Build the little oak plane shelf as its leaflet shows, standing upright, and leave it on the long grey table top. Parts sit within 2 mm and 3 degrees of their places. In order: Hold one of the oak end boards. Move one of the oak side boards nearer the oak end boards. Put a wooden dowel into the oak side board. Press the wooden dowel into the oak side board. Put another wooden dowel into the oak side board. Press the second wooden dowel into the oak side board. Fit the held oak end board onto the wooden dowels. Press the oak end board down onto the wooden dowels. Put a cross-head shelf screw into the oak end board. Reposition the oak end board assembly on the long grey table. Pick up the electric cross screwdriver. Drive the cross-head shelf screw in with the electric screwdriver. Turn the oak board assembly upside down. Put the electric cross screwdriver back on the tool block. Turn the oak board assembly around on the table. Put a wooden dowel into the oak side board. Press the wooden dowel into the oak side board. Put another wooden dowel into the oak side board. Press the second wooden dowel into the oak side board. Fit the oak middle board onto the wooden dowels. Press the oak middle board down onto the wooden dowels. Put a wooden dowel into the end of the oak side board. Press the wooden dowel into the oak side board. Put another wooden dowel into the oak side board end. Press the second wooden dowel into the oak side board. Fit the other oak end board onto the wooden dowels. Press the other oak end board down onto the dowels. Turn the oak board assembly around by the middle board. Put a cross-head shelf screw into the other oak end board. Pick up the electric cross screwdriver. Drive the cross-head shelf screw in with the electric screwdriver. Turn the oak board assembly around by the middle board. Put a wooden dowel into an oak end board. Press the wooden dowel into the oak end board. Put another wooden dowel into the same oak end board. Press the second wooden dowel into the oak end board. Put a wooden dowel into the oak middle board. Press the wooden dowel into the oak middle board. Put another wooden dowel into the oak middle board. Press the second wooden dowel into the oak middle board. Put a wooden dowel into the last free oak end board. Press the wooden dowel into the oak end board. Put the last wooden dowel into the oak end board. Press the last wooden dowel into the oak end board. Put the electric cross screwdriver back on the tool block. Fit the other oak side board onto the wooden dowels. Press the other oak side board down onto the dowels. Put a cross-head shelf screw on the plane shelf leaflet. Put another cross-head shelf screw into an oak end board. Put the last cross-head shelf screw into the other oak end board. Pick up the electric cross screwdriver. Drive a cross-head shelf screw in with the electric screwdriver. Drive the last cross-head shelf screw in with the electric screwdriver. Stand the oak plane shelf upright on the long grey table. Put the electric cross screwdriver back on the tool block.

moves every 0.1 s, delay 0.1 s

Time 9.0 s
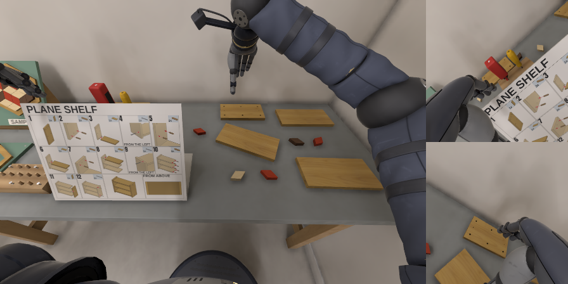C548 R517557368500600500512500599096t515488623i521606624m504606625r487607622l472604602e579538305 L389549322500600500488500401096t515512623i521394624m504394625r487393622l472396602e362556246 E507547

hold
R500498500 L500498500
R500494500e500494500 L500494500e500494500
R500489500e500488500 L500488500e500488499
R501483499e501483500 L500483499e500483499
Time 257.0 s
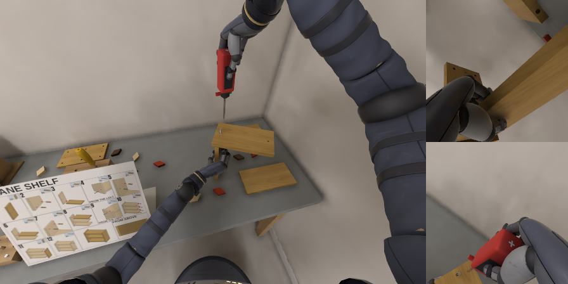C547 R509544356491600501466496594035t517525624i522575626m506575625r488567622l472571609e585541310 L507625354515479597401505516010t514466624i520442626m504440625r487440621l472442609e430633246 E500547

R496513497 Lt505468486r500502500
hold
R501499499 Lm500506498
Lt506468486i500516494r500503499
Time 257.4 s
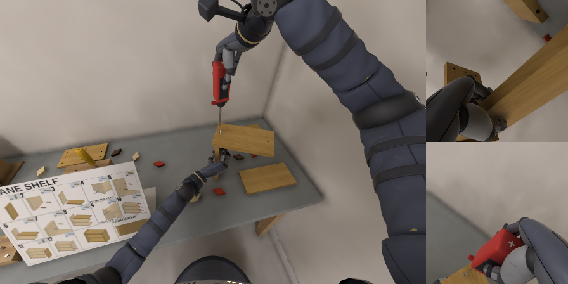C547 R507550355490600501467496594035t517525624i522575626m506575625r488567622l472571609e585545310 L507625354515479597401505516010t514467625i521442626m504440625r487440621l472442609e430633246 E500547

hold
hold
hold
R499499501 Lt505469487i498515494m500505498
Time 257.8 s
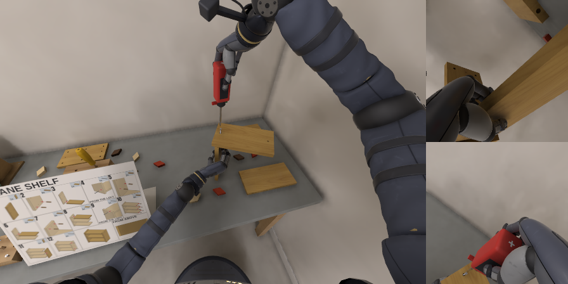C547 R507550355490600500467496594035t517525624i522575626m506575625r488567622l472571609e586545310 L507625354515479597401505516010t515467625i523442626m504440625r487440621l472442609e430633246 E500547

hold
hold
Lt505470487
hold
R501501499 Lt505471487
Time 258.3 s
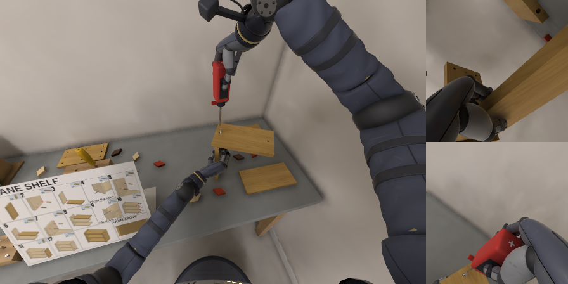C547 R507550355490600500467496594035t517525624i522575626m506575625r488567622l472571609e585545311 L507625354515479597401505516010t515467625i522442626m504440625r487440621l472442609e430633246 E500547

R501505499 Lt506470487
R501506499
R501503500
hold
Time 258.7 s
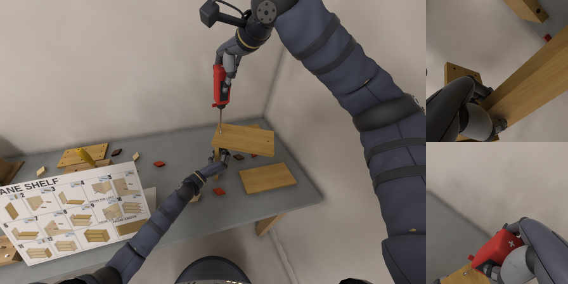C547 R507552355490600500467496594035t517525624i522575626m506575625r488567622l472571609e586547310 L507625354515479597401505516010t515467625i522442626m504440625r487440621l472442609e430633246 E500547

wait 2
R500499499
R500500498
R500502499 Lt506469486i498516493l502502499
R500504500
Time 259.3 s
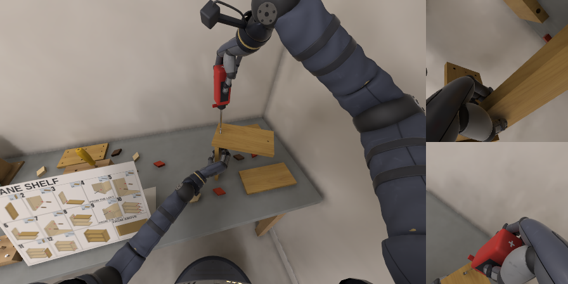C547 R507553355490600500467496594035t517525624i522575626m506575625r488567622l472571609e586547310 L507625354515479597401505516010t515467625i522442626m504440625r487440621l472442609e430633246 E500547

R500505500
R500504499 Lt506467485i498517493m500506497r501503499l500501500
R500506499 Lt506466484i498518493m500507497
R500507500
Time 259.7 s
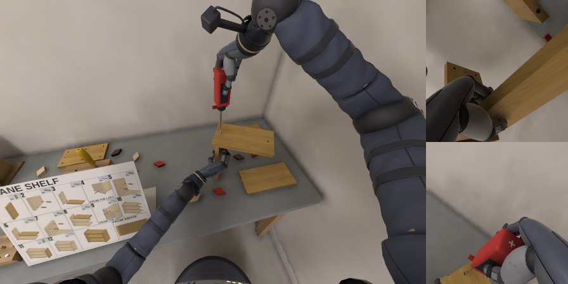C547 R508554355490599501467496594035t517525624i522575626m506575625r488567622l472571609e587548310 L507625354515479597401505516010t515466625i522442626m504440625r487440621l473441609e430633246 E500547

R499509501 Lt507465483i497519492l501502499
R499511501
Lt507466484
hold
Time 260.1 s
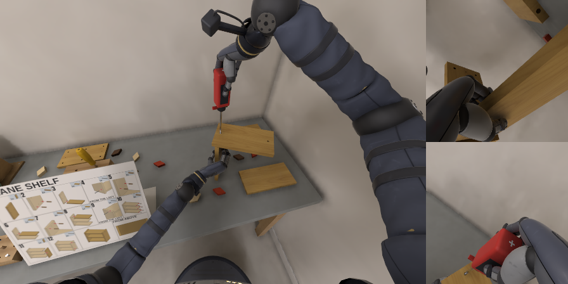C547 R507555355490599502467495594035t517525624i522575626m506575624r488567622l472571609e587549310 L507625354515479597401505516010t515466625i521441626m504440625r488440621l473441609e430633246 E500547

R500509501 L500500500i500518492l500501500
hold
R500509501
hold
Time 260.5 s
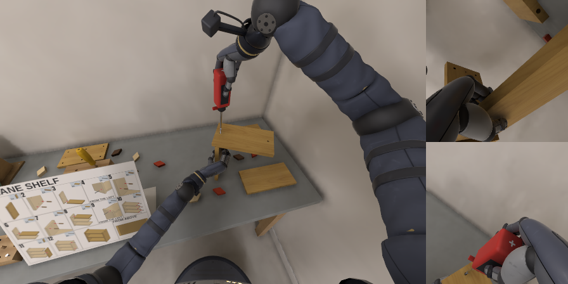C547 R507555355490599501466495594035t515526624i523575626m506576624r488567622l472571609e587549310 L507625354515479597401505516010t515466625i522441626m504440625r488440621l473441609e430633247 E500547

Lt507464483i498520492m501508497
Lt507464482l499502500
R500509502
R500510502 Lt506465483
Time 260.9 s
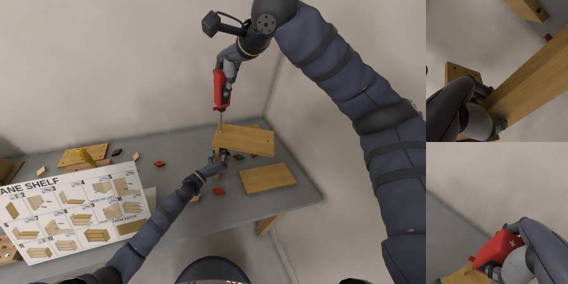C547 R507555355490599501466495594035t514526624i523575626m506576624r488567622l472571609e587549310 L507625354515479597401505516010t516466625i525442626m504440625r488440621l473441609e430633247 E500547

R500511502 Lt506466484m500507497l500503499
R500512502t511551470
R500513502 Lt505467485i495519492l501503499
R500513503 Lt505468485m500506497r500502499
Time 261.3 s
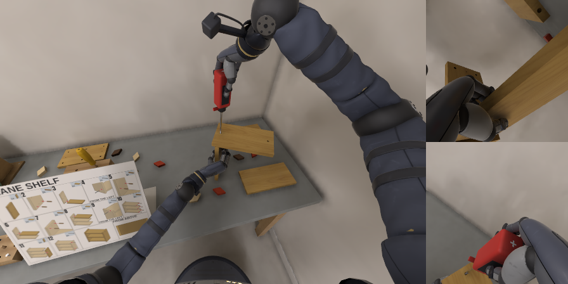C547 R507556355490599502466495594035t513526624i523575625m506577624r488567622l472571609e588550311 L507625354515479597401506516010t516467625i525442626m504440625r488440621l473441609e430633247 E500547

R500514503t510553467i497465487m498481495 Ll501502500
R500515503 Lt505469486i495518492
Lt505468486i495519492
hold
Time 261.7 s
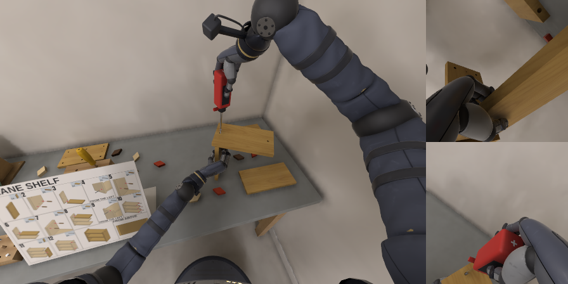C547 R507556355489599502466495594035t510527623i523575626m506578625r488567622l472571609e588550311 L507625354515479597401506516010t516467625i524442626m504440625r488440621l474441609e430633247 E500547

Lt506467485
Rt515551469r500498499
hold
hold
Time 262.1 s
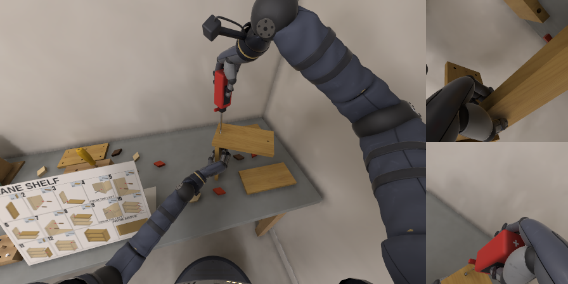C547 R507556355489599502466495594034t506528622i524575626m506580625r487568622l472571609e588550311 L507625354515479597401505516010t516466625i523442626m504440625r488440621l473441609e430633247 E500547

Rr501496499
Rt522549470r501495499
Rt527548470
hold
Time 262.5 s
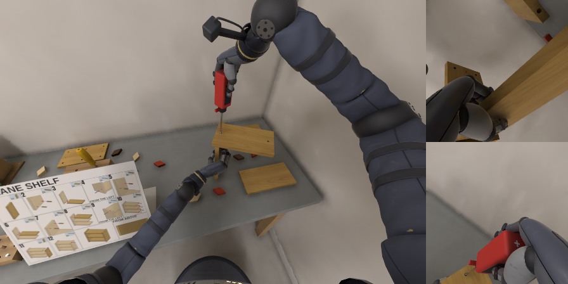C547 R507557355489599502466495594033t504529622i524574625m506580625r488568621l472571609e588550310 L507625354515479597401505516010t516466625i523442626m504440625r488440621l473441609e430633247 E500547

Rt523549469r500497499
Rt516550469
Rt509549470m500484496
Rt504548471i497464488m500488497
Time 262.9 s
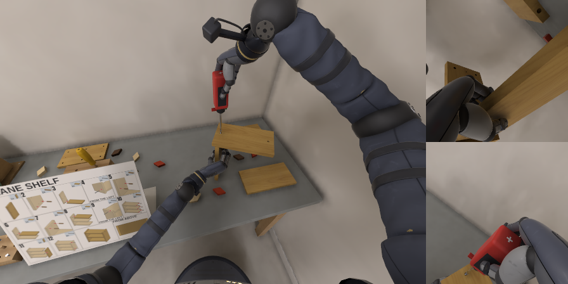C547 R507557355490599502466495594033t527527623i523577626m504574624r488563620l472571609e588551310 L507625354515479597401505516010t516466625i523442626m504440625r488440621l473441609e430633247 E500547

hold
hold
hold
hold
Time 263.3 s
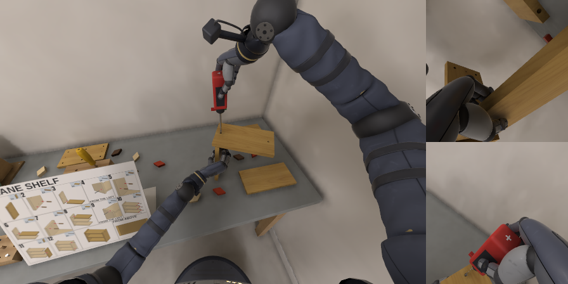C547 R507557355489599502466494594032t530528623i520577625m504573624r488563620l472571609e588551310 L507625354515479597401505516010t516466625i523442626m504440625r488440621l473441609e430633246 E500547

hold
hold
Li497520491m501507497l501503499
hold
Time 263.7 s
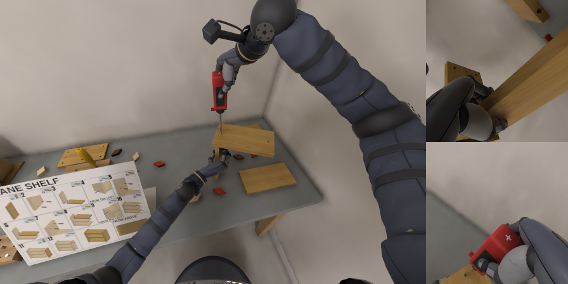C547 R507557355489599502466494594032t531528623i520577625m504573624r488563620l472571609e588551310 L507625354515479597401505516010t516466625i523442626m504440625r488440621l473441609e430633246 E500547

hold
Lt506466484i496521490
hold
hold
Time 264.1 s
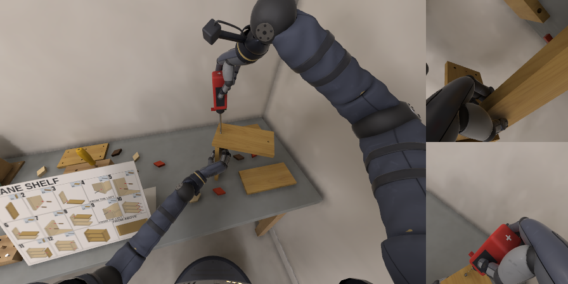C547 R507557355489599502466494594032t530528623i520577625m504573624r488563620l472571609e588551310 L507625354515479597401505516010t516466625i524442626m505440625r488440621l474441609e430633246 E500547

Lt506465482i496522490
Lt506464482m500508497
hold
R501508500 Lt506463482
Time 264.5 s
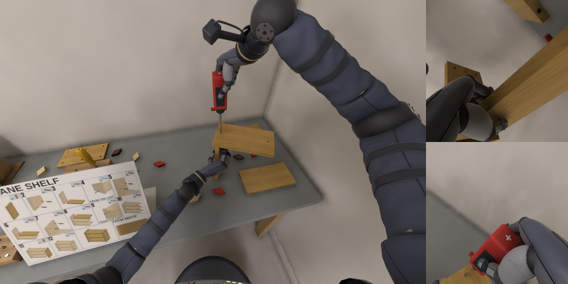C547 R507557355489599502466494594032t530528623i520577625m504573624r488563620l472571609e588551310 L507625354515479597401505516010t516466625i523442626m505440625r488440621l474441609e430633246 E500547

R501509500
R501511500 Lt506464482r501503500
R501512500 Lt506465483
R501513501
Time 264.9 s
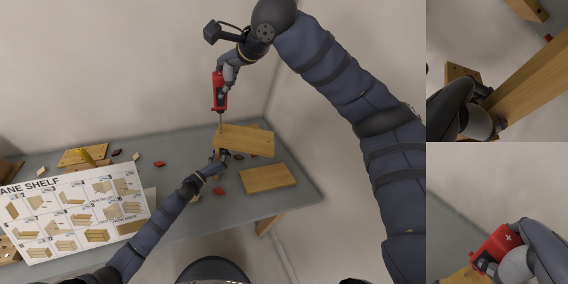C547 R508558355489599503466494594032t531528623i520577625m504573624r488563620l472571609e588551310 L507625354515479597401505516010t516466625i523442626m505440625r488440621l474441609e430633246 E500547

R502514501
R502515501 Lt506466484i497521491m500507497r500504499
R501516501
R501517501 Li494522490
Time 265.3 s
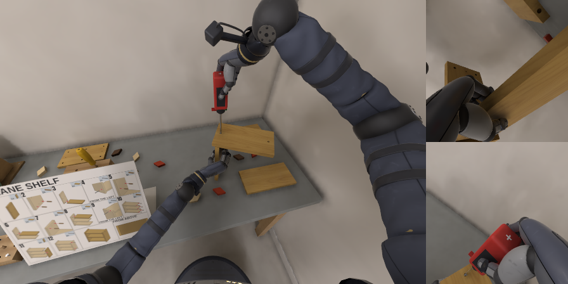C547 R508558355489599503466493594032t531528622i520577625m504573624r488563620l472571609e589552310 L507625354515479597401505516010t516466625i525442626m505440625r488440622l474441609e430633247 E500547

R501518501 Lt505467485i490523489m500506498
R501518501 Lt505468486i491522490
R501519501 Li496519492l501502499
R502520501 Li501516494
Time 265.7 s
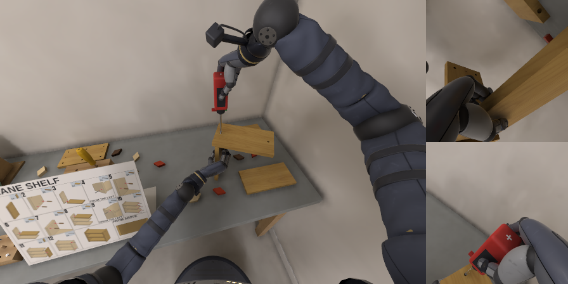C547 R508558355488599503466493594032t531528622i520577625m504573624r488563620l472571609e589552310 L507625354515479597401505516010t516467625i519442626m505440625r488440622l474441609e430633247 E500547

R502521502 Li501515494
R501522502 Lt505469486i500516493l500501500
R501522502
R502523502
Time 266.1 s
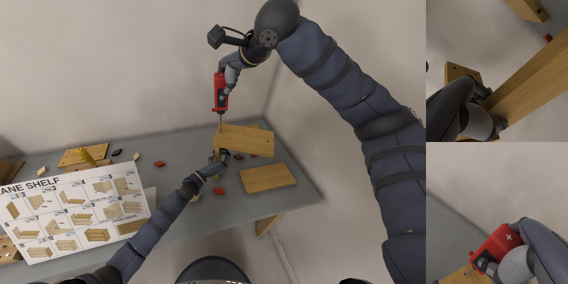C547 R509559356488599504466492594031t531529622i520577625m504573624r488563620l472571609e590553310 L507625354515479597401505516011t517466625i520441626m505440625r488440622l474441609e430633247 E500547

R502524502 Lt505466484i499519492m500507497r501505498l500502499
R502525502 Lt505465483i499520492
R502525502 Lm500508497
R501526502 Li500519493r500504499l500501500
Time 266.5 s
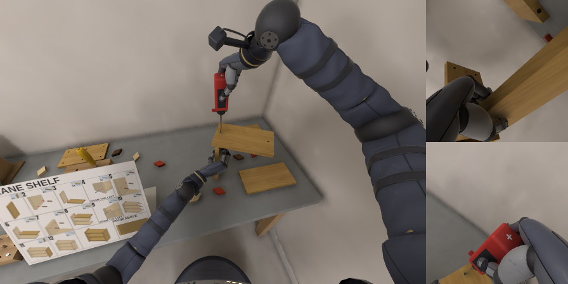C547 R509559356488599504466492594031t532529622i520577625m504573624r488563620l472571609e591553310 L507625354515479597401505516010t516466625i519441626m504440625r489440622l474441609e430633247 E500547

Li500519492
Lt505466484m500507497
Lt505467485i500518493r500505498
hold
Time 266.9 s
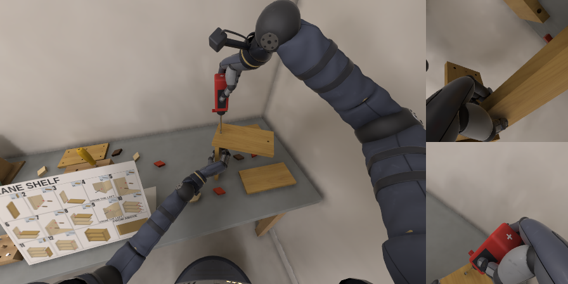C547 R509560355488599504465492593031t532529622i520577625m504573624r488563620l472571609e591554310 L507625354515479597401505516010t516466625i520441626m504440626r488440622l474441609e430633248 E500547

Lt504468486
Lt504469486i500517493
Ll499502500
hold
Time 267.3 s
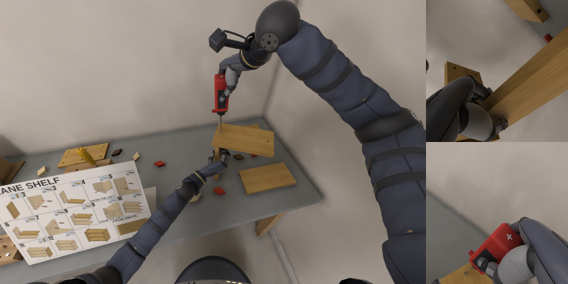C547 R509560355488599504465492593031t532529622i520577625m504573624r488563620l472571609e591554310 L507625354515479597401505516010t516466625i520441626m504440625r488440622l474441609e430633247 E500547

hold
hold
Ll500503499
hold
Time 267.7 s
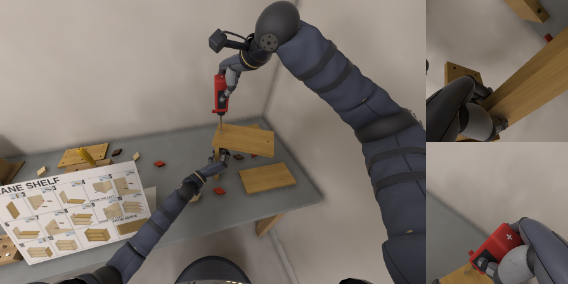C547 R509560355488599504465492593031t532529622i520577625m504573624r488563620l472571609e591554310 L507625354515479597401505516010t516467625i521442626m504440625r488440622l473441609e430633247 E500547

hold
hold
hold
hold
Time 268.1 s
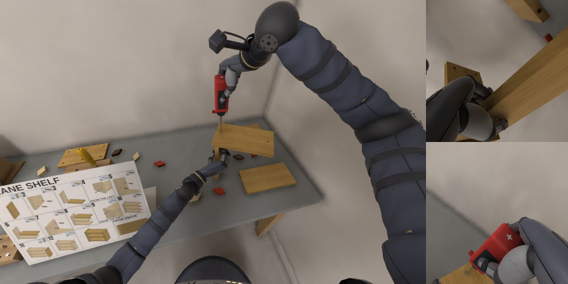C547 R509561355488599503465493593031t531529622i520577625m504573624r488563620l472571609e591554310 L507625354515479597401505516010t516467625i521442626m504440625r488440622l473442609e430633247 E500547

hold
Lt503468486i499517493
hold
hold
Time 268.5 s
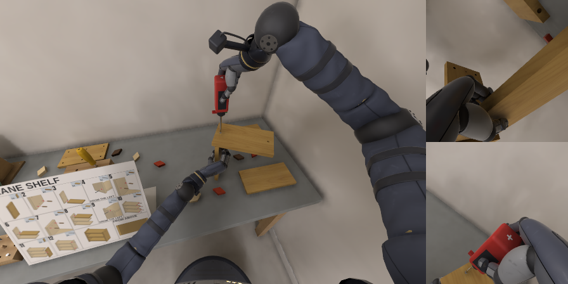C547 R509561355488599503465493593032t531529622i520578625m504574624r488563620l472571609e591554310 L507625354515479597401505516010t516467625i521442626m504440625r488440622l473442609e430633247 E500547

hold
R501521503
hold
Lt502469486i498517493
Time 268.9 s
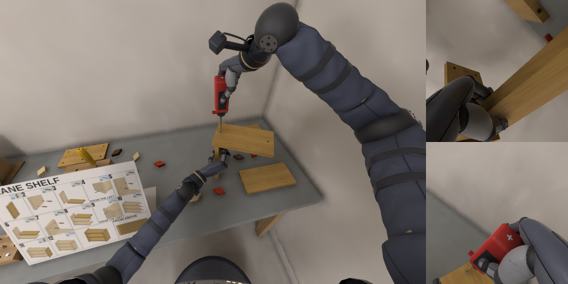C547 R509561355488599503465493593032t530529622i521578625m504574624r488563620l472571609e591554310 L507625354515479597401505516010t516467625i522442626m504440625r488440622l473442609e430633247 E500547

R501521502
hold
hold
hold
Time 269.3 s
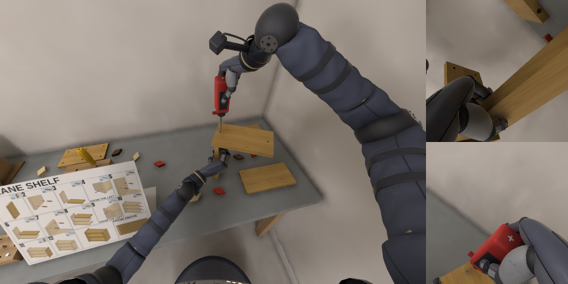C547 R509561355488599503464493593033t527528623i521578625m504576625r488563620l472571609e591554310 L507625354515479597401505516010t516467625i520442626m504440625r488440622l473442609e430633247 E500547

hold
R501521503
hold
hold
R501522503
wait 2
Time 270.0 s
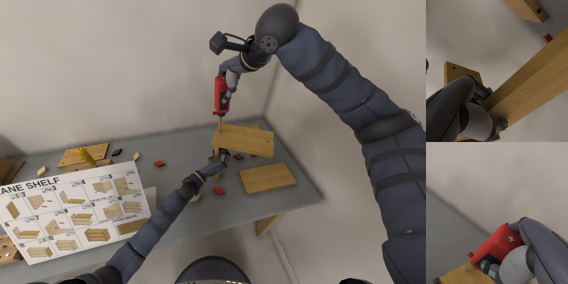C547 R509561355488599503464493593034t525528623i522578625m505577625r488563620l472571609e591554310 L507625354515479597401505516010t516467625i520442626m504440625r488440622l473442609e430633247 E500547

hold
hold
Lt502468485l501502500
hold
hold
Rt501547472
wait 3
R501523504
hold
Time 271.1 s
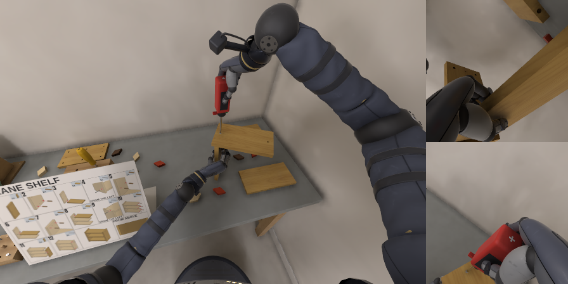C547 R509561355488599503465493594034t523528623i521578625m504577625r488563620l472571609e591554310 L507625354515479597401505516010t516467625i520442626m504440625r488440622l473442609e430633248 E500547

hold
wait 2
R500512501
R499504500
R498503501
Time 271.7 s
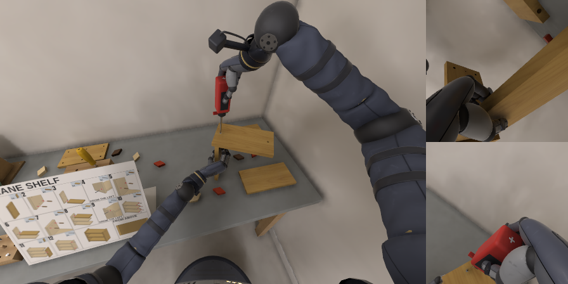C547 R509561354489599501466495594034t523528623i521578625m504577625r488563620l472571609e591554309 L507625354515479597401505516010t515467625i520442626m504440625r488440622l473442609e430633247 E500547

R499503500
hold
Lt502467485m501507497l499502499
R500501500
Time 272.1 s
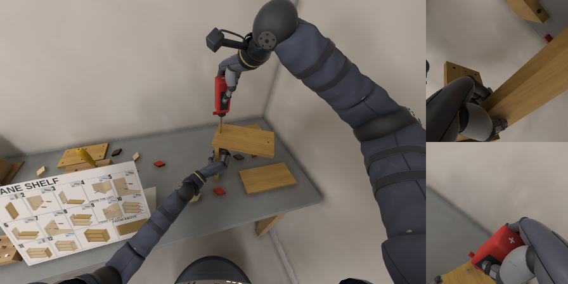C547 R509561354490599501466495594034t522528623i521578626m504577625r488563620l472571609e590553309 L507625354515479597401505516010t515467625i520442626m504440625r488440622l473442609e430633246 E500547

R500488500
R500473500
R499459500e492472502
R501454500
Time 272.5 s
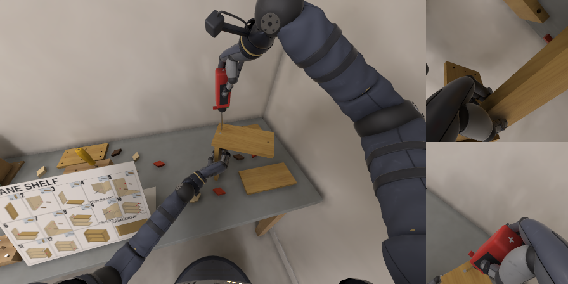C547 R509553354490600500466496594033t526528623i520578626m503575625r488563620l472571609e588550309 L507625353515479597401505516010t515467625i520442626m505441625r488440622l472442609e430633246 E500547

R511456504500502499500
R522464509500503498500
R533476514500504498500
R541487517500505498500
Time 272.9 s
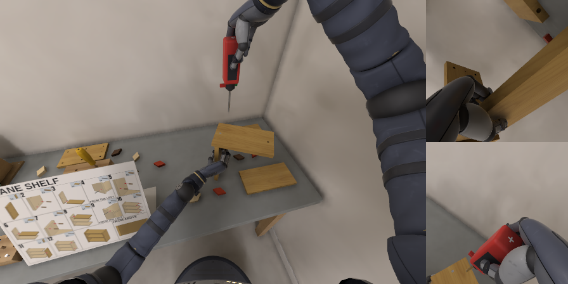C547 R516536357492600501469497595033t526528623i520578626m503575625r488563620l472571609e586538309 L507625354515479597401506516010t515467625i520442626m505441625r488440622l472442609e430633246 E500547

R544492518500505497500 Ll501503500
R540492517500505497500
R524495510 Le498500501
R507498503500501499500 Le493498505
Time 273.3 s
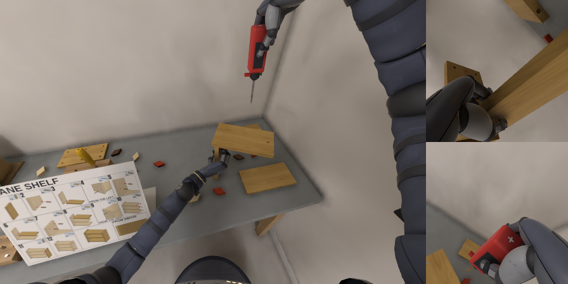C547 R533532364496600501476499597033t526528623i520578626m503575625r488563620l472571609e592535306 L507625354515479597401505516010t515467625i520442626m505441625r488440622l473442610e429633246 E500547

Le490497507
Le490497507
Le491497507
Le492497506
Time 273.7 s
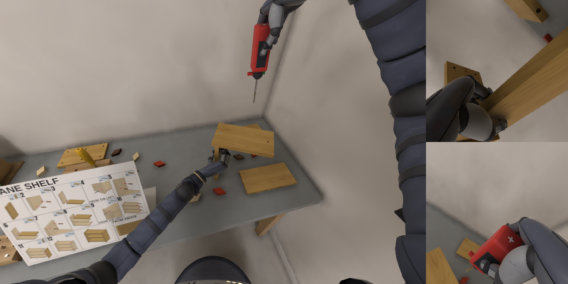C547 R534532364497600500477499597033t526528623i520578626m503575625r488563620l472571609e593535306 L507625354515479597401505516010t515467625i520442626m505441625r488440622l473442610e426632249 E500547

Le492497506
Ll501504499e492496506
Le493496506
Le493497506
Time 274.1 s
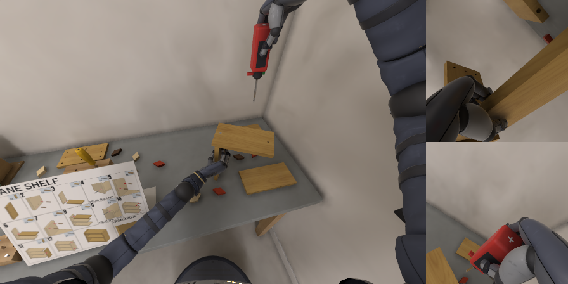C547 R534532364497600501477499597033t526528623i520578626m503575625r488563620l472571609e593535306 L507625354515479597401505516010t515467625i520442626m505441625r488440622l473442610e422630252 E500547

Le493497507
Le492496507
Le492495508
Le492494509
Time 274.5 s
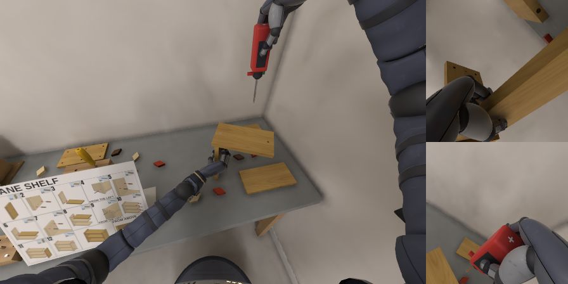C547 R534532364497600500477499597033t526528623i520578626m503575625r488563620l472571609e593535306 L507625354515479597401505516010t515467625i520442626m505441625r488440622l473442610e419628255 E500547

Le491494510
Le490493511
Le490492513
Le489490515
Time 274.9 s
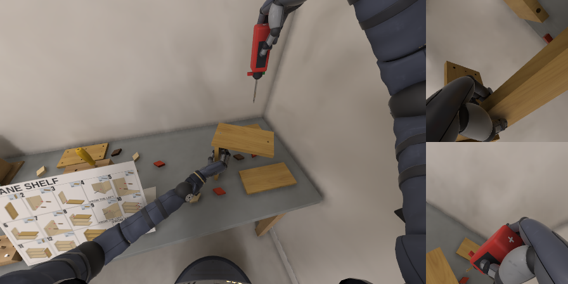C547 R534532364497600500477499597033t526528623i520578626m503575625r488563620l472571609e593535306 L507625354515479597401505516010t515467625i520442626m505441625r488440622l473442610e416626259 E500547

R505498502 L500500499e490490514
R522495509500503499500 L500497499e495495506
R536492515500505498500 L500493500
R536492514500504498500 L501487499
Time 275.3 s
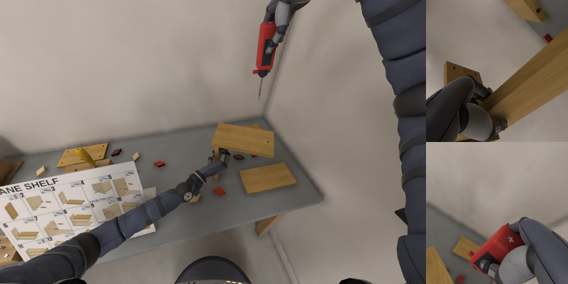C547 R541531367498600500480499598033t526528623i520578626m503575625r488563620l472571609e594535304 L507624353515480597401505516010t515467625i520442626m505441625r488440622l473442610e412623263 E500547

R527494509500503498500 L501481499500500498500
R513496503 L499479499500500497500t503466484i500516494r500505498
L498481500499500495500
L497485500498501492500
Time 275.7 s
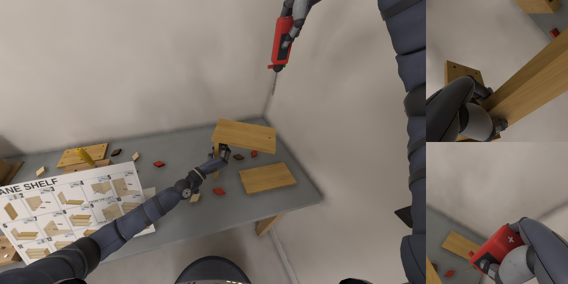C547 R550529371500600500483500599033t526528623i520578626m503575625r488563620l472571609e596533303 L506618354514480597402507516010t516467625i521442626m505441625r488440622l473442610e413624261 E500547

L497490500497503488500
L496494500496503485500
L496497501495503482500
L495498501494504480500
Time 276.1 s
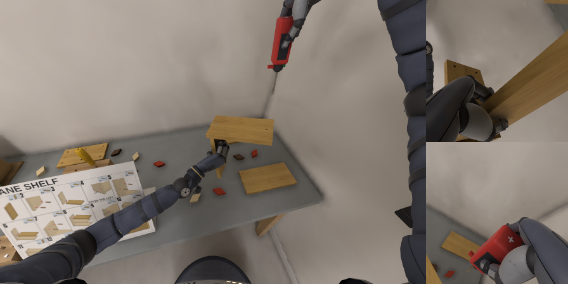C547 R550529371500600500483500599033t526528623i520578626m503575625r488563620l472571609e596533303 L505615354515483598405526519010t516467625i522443626m505441625r488441621l474442610e410621265 E500547

L495497501494504479500t501466485i498515494m499505498
L495498501494503479500e500495509
L496498501494503478500
R500498499 L495497501493503478500
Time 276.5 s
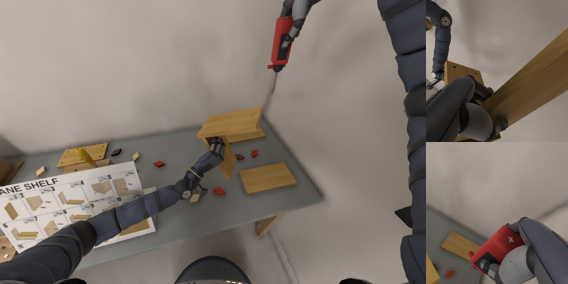C547 R550529371500600500483500599033t526528623i520578626m503575625r488563620l472571609e596533303 L503615355516488598419555520011t516467625i521443626m504441625r488441621l474442610e409618270 E500547

L496498500493503478500t501467485i499514494
L496498501493502478500
L496498501493502479500
L496498501493501479500
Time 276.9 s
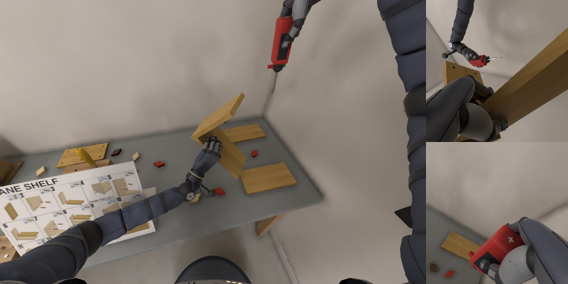C547 R550529371500600500483500599033t526528623i520578626m503575625r488563620l472571609e596533303 L501615356517494598442580515011t516468625i522443625m504441625r488441621l474443609e412619270 E500547

L497497500493501479500t501465484i498515494m501505498
L498498500493501479500e512506498
L498498501494501479500
L498497501493500479500
